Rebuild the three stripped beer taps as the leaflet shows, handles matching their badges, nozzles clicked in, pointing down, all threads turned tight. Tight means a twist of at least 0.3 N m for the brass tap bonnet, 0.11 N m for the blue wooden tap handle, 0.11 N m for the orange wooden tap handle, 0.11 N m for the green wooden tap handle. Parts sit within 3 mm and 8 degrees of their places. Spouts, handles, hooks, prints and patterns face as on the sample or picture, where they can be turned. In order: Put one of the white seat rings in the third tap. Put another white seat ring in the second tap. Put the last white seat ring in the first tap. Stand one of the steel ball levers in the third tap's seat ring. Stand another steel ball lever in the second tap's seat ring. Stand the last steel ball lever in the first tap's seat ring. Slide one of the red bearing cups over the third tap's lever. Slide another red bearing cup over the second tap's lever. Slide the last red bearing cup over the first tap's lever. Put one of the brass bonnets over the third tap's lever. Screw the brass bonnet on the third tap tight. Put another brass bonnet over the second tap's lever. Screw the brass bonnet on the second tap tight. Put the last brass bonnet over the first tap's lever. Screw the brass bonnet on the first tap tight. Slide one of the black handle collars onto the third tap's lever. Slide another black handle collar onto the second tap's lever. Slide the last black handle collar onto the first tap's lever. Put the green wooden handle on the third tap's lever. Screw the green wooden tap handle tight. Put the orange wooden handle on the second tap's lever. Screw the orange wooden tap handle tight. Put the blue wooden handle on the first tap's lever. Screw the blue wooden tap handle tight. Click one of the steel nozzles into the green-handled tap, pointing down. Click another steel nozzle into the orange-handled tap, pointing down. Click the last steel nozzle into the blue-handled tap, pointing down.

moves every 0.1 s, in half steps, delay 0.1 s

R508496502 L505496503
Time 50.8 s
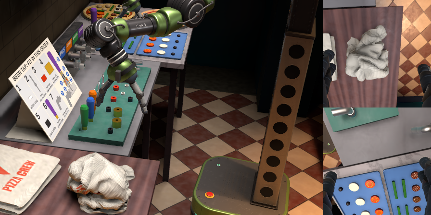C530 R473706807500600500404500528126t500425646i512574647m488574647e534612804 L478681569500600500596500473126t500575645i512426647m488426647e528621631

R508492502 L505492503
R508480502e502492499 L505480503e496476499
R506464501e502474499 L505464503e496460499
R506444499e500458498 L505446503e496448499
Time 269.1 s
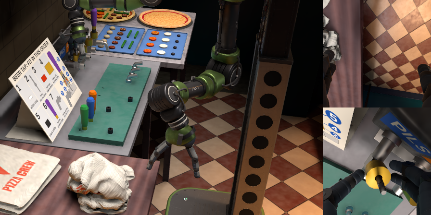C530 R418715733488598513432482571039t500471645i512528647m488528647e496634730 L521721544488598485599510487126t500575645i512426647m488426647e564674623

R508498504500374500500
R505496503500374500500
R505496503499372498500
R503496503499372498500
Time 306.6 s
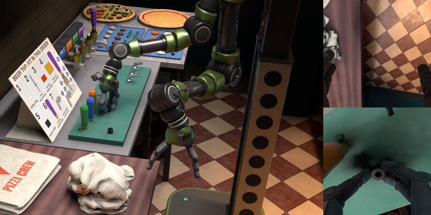C530 R459742670500600500548500588013t500484645i512514647m488515646e547670714 L521721544488598485599510487126t500575645i512426647m488426647e564674623

Rt500499500i500501500m500496501
hold
Rt500504499i500496499m500499500
Rt500508497i500493498m500498498
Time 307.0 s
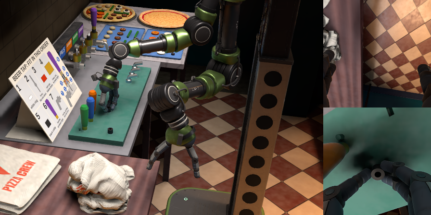C530 R459742670500600500548500588013t500483646i512514647m488513647e547670714 L521721544488598485599510487126t500575645i512426647m488426647e564674623

Rt500507498i500494498m500500498
R501492502t500506498m500497498
R501480502i500494498
R500462506
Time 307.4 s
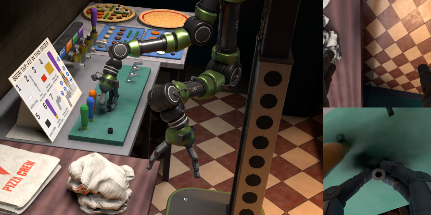C530 R458741670500600500548500588011t500486645i512513647m488514646e547670714 L521721544488598485599510487126t500575645i512426647m488426647e564674623

R497444511
R490430528
R479420553
R469420580
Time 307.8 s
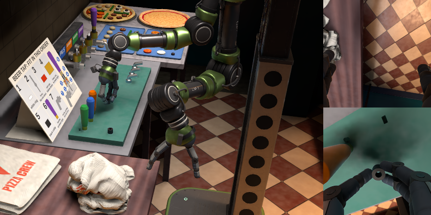C530 R457731674499600500548500588011t500485645i512513647m488514646e548671716 L521721544488598485599510487126t500575645i512426647m488426647e564674623

R460424597
R455432607501500497500t500506498i500493498m500496499
R454438610i500492497
R453444612
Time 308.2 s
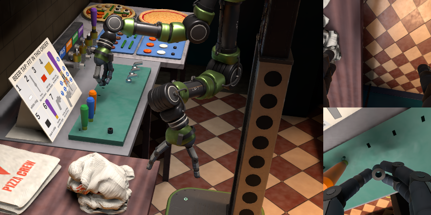C530 R449718692500600500548500588011t500486645i512513647m488513646e543669719 L521721544488598485599510487126t500575645i512426647m488426647e564674622

R453448612502500499500t500507498m500496498
R453450614
R453452614
R452454617502500499500
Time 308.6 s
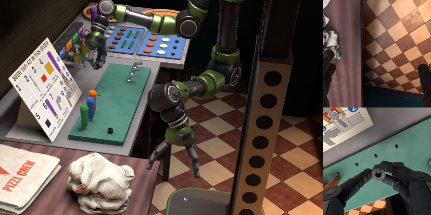C530 R441710711501600501548499588010t500486645i512513647m488513646e535666724 L521721544488598485599510487126t500575645i512426647m488426647e564674623

R452454617
R452458617
R452458617502500499500
R452462617
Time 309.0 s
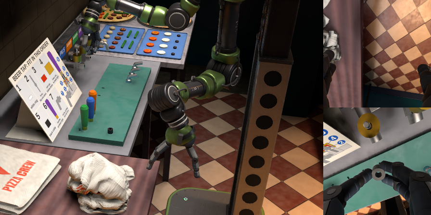C530 R432703731501600501547499588010t500486645i512513647m488513646e524660732 L521721545488598485599510487126t500575645i512426647m488426647e564674623

R451464615
R457470607503500501500
R463476592
R472484570
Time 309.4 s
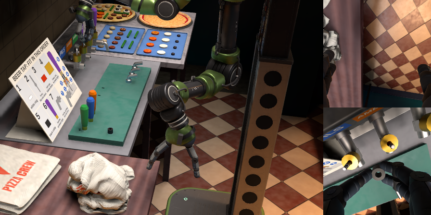C530 R424697750501600502547498588010t500486645i512513647m488513646e514652740 L521721545488598485599510487126t500575645i512426647m488426647e564674623

R481492546502500499500
R490496527
hold
hold
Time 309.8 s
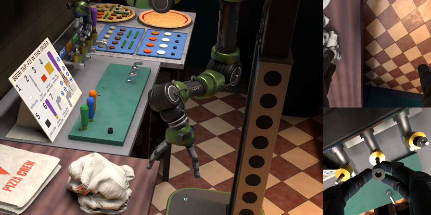C530 R421697757501600503547497588010t500486645i512513647m488513646e511648744 L521721545488598485599510487126t500575645i512426647m488426647e564674623

hold
hold
hold
R504500499
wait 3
R504500499499500504500
R506504498501500508500
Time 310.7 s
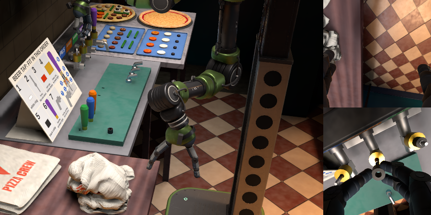C530 R421697756501600503547497588010t500486645i512513647m488513646e511648743 L521721545488598485599510487126t500575645i512426647m488426647e564674623

R506510500499500511500
R506514500499500511500
R504520501
R504526499
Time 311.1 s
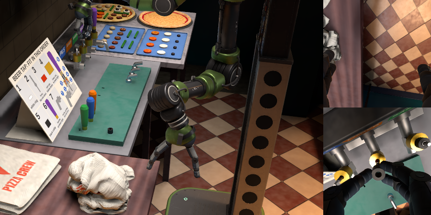C530 R422699756495600502548500588010t500486645i512513647m488513646e515652743 L521721545488598485599510487126t500575645i512426647m488426647e564674623

R502528499
R502528499
R502528499
R502526499
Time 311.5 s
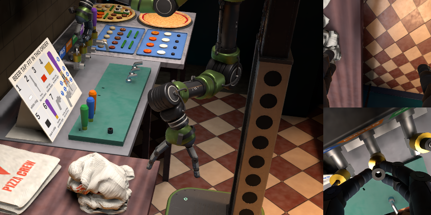C530 R422704756495600502548500588010t500486645i512513647m488513646e515652743 L521721545488598485599510487126t500575645i512426647m488426647e564674623

R502524499
R502520499t500505498i500494497m500497499
R502514499
R503508501i500494498
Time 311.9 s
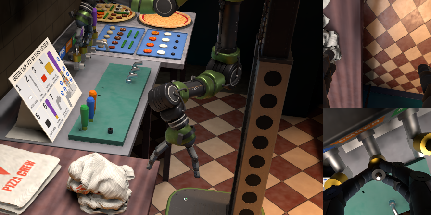C530 R422708756495600502548500588010t500486645i512512646m488514646e515652743 L521721545488598485599510487126t500575645i512426647m488426647e564674623

hold
Rt500506498i500493498m500496499
R502498499t500507497i500492497
Rm500495499
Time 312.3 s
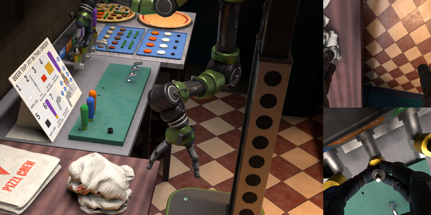C530 R422709756495600503548500588010t500486645i512512647m488513646e515652743 L521721545488598485599510487126t500575645i512426647m488426647e564674623

hold
hold
hold
hold
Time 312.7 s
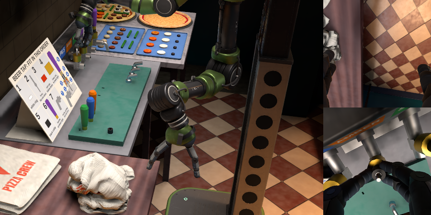C530 R422709756495600503548500588010t500486645i512512647m488513646e515652743 L521721545488598485599510487126t500575645i512426647m488426647e564674623

hold
hold
hold
hold
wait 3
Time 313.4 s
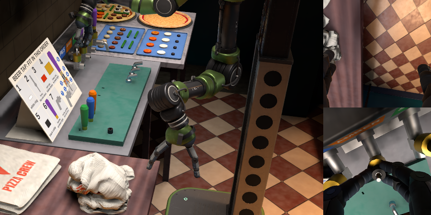C530 R422709756495600503548500588010t500486645i512513647m488513646e515652743 L521721545488598485599510487126t500575645i512426647m488426647e564674623

hold
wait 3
Rt500505499i500494498m500496499
Rt500501500i500498500m500499500
Rt500499500i500501500m500501500
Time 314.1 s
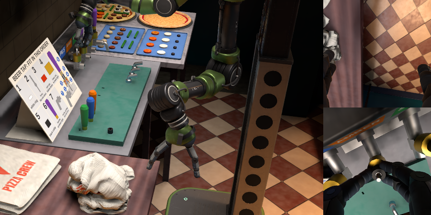C530 R422709756495600503548500588010t500486645i512513647m488513646e515652743 L521721545488598485599510487126t500575645i512426647m488426647e564674623

Rt500498500i500502500m500503500
Rt500497500i500504500m500504500
Rt500496500i500506500m500505500
Rt500492500i500510500m500508500
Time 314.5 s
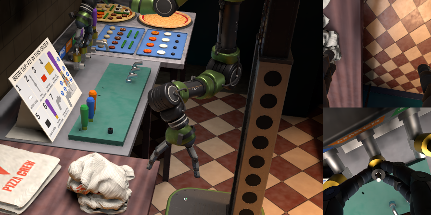C530 R422709756495600503548500588016t500483645i512515647m488516646e515652743 L521721545488598485599510487126t500575645i512426647m488426647e564674623

Rt500494500i500507499m500506500
hold
Rt500498500
hold
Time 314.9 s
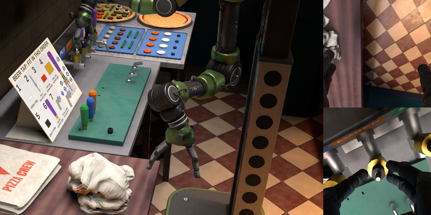C530 R422709756495600503548500588030t500476645i512523646m488523646e515652743 L521721545488598485599510487126t500575645i512426647m488426647e564674623

hold
R506496500
R518496498
R533498491
R553502476
R567504455
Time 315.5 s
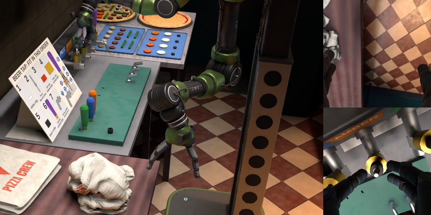C530 R425709756495600503548500588030t500476645i512523646m488523646e519656741 L521721545488598485599510487126t500575645i512426647m488426647e564674623

R576508425
R572512399
R564514380499500498500
R556516374
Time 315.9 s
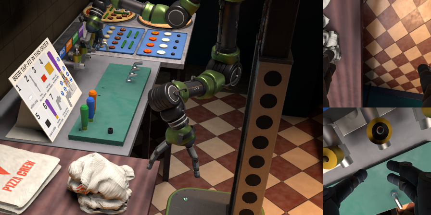C530 R437710743495600503548500588030t500476645i512523646m488523646e533665733 L521721545488598485599510487126t500575645i512426647m488426647e564674623

R551518372
R546520371499500498500
R543520368497500499500
R539520367497500497500
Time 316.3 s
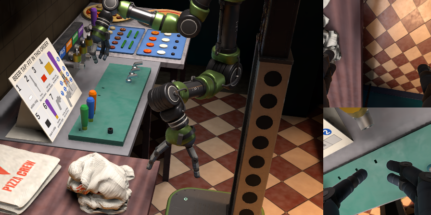C530 R445714720496600503548499588030t500476645i512523646m488523646e542669725 L521721544488598485599510487126t500575645i512426647m488426647e564674623

R537520368
R535522369
R535522369
R534524367497500499500
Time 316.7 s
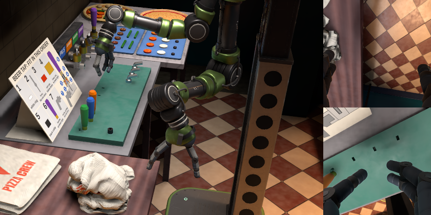C530 R451717697497600502548500588030t500476645i512523646m488523646e547671720 L521721544488598485599510487126t500575645i512426647m488426647e564674623

R532524367
R530524366
R528524367497498499500
R526526367
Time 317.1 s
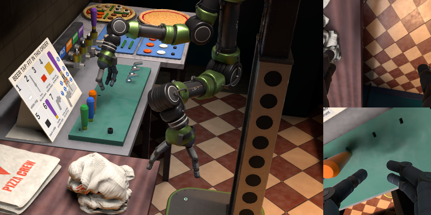C530 R456722674498600502548499588030t500476645i512523646m488523646e548671714 L521721544488598485599510487126t500575645i512426647m488426647e564674622

R527528369497500499500
R527532369
R525532372497500499500
R525534378
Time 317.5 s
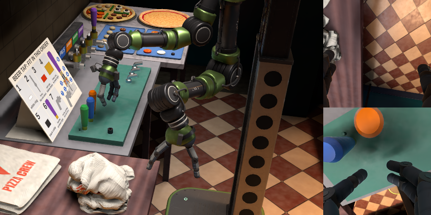C530 R461727651499600501548499588030t500476645i512523646m488523646e544668707 L521721544488598485599510487126t500575645i512426647m488426647e564674623

R520536394
R516534415
R511530444
R507524470
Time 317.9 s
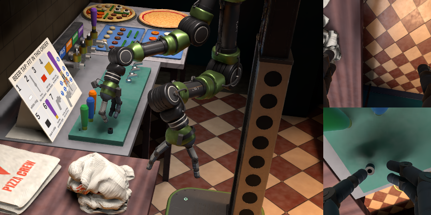C530 R464734633500600501547499588030t500476645i512523646m488523646e540665699 L521722544488598485599510487126t500575645i512426647m488426647e564674623

R505514490
hold
hold
hold
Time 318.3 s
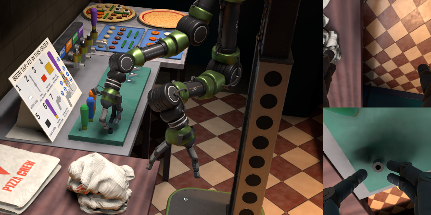C530 R464736630500600500547500588030t500476645i512523646m488523646e540665698 L521721544488598485599510487126t500575645i512426647m488426647e564674623

hold
hold
R501498502
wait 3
R503508501
R503518503499500498500
R503526503
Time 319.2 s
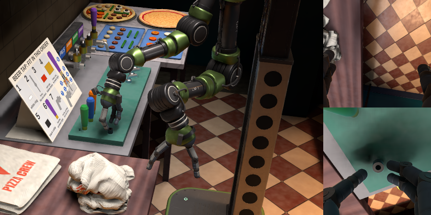C530 R464737630500600500547500588030t500476645i512523646m488523646e540664697 L521721544488598485599510487126t500575645i512426647m488426647e564674623

R501526502
R501522502
R503516501
R503508501
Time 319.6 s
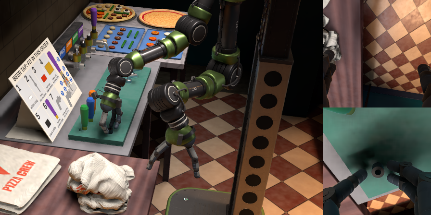C530 R464741630501600500547500588030t500476645i512523646m488523646e538664697 L521721544488598485599510487126t500575645i512426647m488426647e564674623

hold
hold
Rt500504500i500497500m500496500
Rt500505500i500496500m500495500
hold
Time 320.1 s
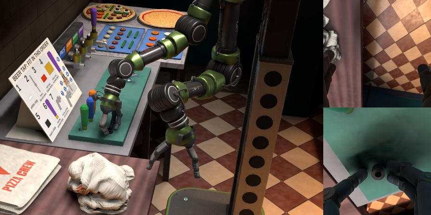C530 R464742630500600500547500588026t500478645i512521646m488521647e538664697 L521721544488598485599510487126t500575645i512426647m488426647e564674623

Rt500505500i500496500m500495500
Rt500505500i500496500m500495500
Rt500505500i500496500m500495500
Rt500505500i500496500m500495500
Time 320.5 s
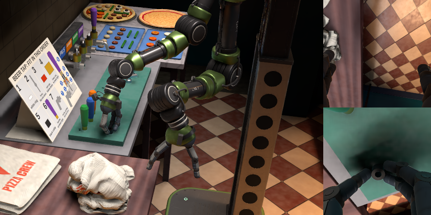C530 R464742630500600500547500588015t500484645i512517646m488515647e538664697 L521721544488598485599510487126t500575645i512426647m488426647e564674623

Rt500505500i500496500m500495500
Rt500499500i500496500m500499500
Rt500502499i500499500m500498499
Rt500505498i500498499m500496498
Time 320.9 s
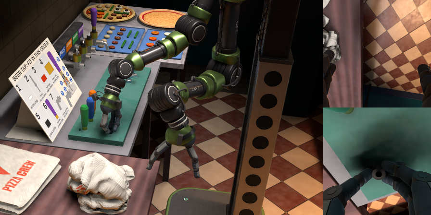C530 R464742630500600500547500588013t500484646i512515647m488514647e538664697 L521721544488598485599510487126t500575645i512426647m488426647e564674623

Rt500509496i500497498m500494497
R501496502t500507497m500495498
R501486502
R500470506i500496499
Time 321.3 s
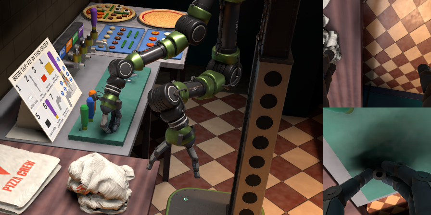C530 R464742630500600500547500588011t500487645i512515646m488513646e538664697 L521722544488598485599510487126t500575645i512426647m488426647e564674623

R494444521
R484424541i500495499m500494498
R471412566
R465412585t500506498
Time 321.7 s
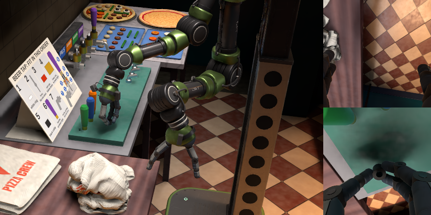C530 R461731636500600500547500588010t500487645i512515646m488513646e540666701 L521721544488598485599510487126t500575645i512426647m488426647e564674623

R457418600t500507498i500494498m500493498
R455426607502500499500t500508498
R453434612
R451438613
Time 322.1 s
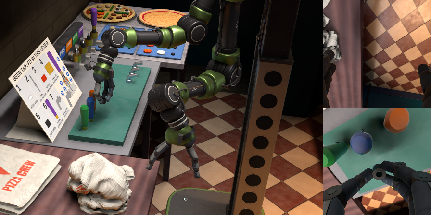C530 R454718653500600500547500588010t500487645i512515646m488513647e539667707 L521721544488598485599510487126t500575645i512426647m488426647e564674623

R449442615
R450446617502500499500t500505498i500496498m500494498
R451450619
R449454620
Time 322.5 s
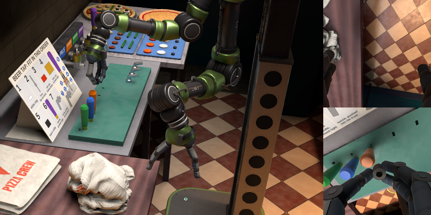C530 R445708673501600501547499588010t500487645i512515646m488513647e535666712 L521721544488598485599510487126t500575645i512426647m488426647e564674623

R449456620502500499500i500496499
R449458620
R447460621
R447462622502500499500
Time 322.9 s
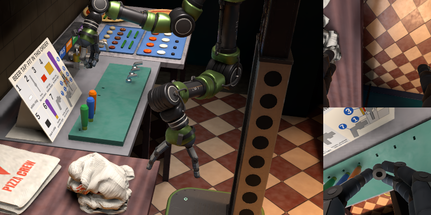C530 R435701694501600501547499588011t500487645i512515646m488513647e527663718 L521721544488598485599510487126t500575645i512426647m488426647e564674623

R447466622
R447468622502500499500
R447474622502500499500
R451480619
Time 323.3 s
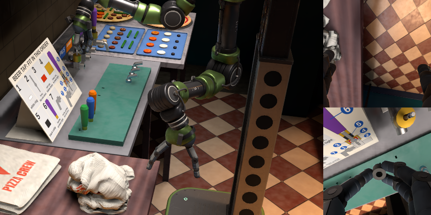C530 R426696715501600502547498588010t500487645i512515646m488513647e518657726 L521721544488598485599510487126t500575645i512426647m488426647e564674623

R456490605502500499500
R463498588
R475506559
R487512536
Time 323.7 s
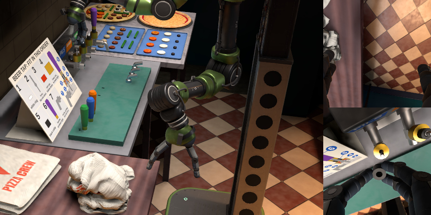C530 R418695731502600502547497588010t500487645i512515646m488513647e511650733 L521721545488598485599510487126t500575645i512426647m488426647e564674623

R496510514
hold
hold
hold
hold
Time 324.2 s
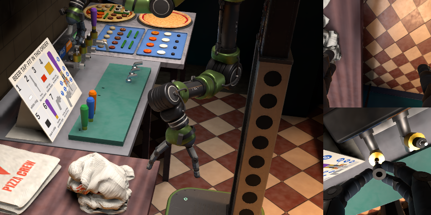C530 R418696733502600503547497588010t500487645i512515646m488513647e510650733 L521721545488598485599510487126t500575645i512426647m488426647e564674623

R504508499
R503516497
R503524497
R501526497
R502528499
